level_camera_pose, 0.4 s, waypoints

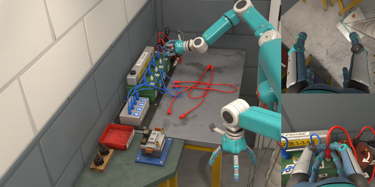R 57 930 1854, -88 22 42, 45 70 56, 13, tips 0 -11 122, 11 0 122, 0 16 122, -16 0 122. L 234 897 890, 1 100 0, 4 0 100, 126, tips 0 73 123, 73 0 123, 0 -73 123, -73 0 123. Base. Camera 1881, -5 55 83, 100 9 0
R514733714412522542545570556013t500500500i500500500m500500500r500500500 L559724472501600500504500600126t500500500i500500500m500500500r500500500 B500500500

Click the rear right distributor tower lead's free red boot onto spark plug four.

R515731713412522542544570557038t500484501i517500501m500511501r489500501
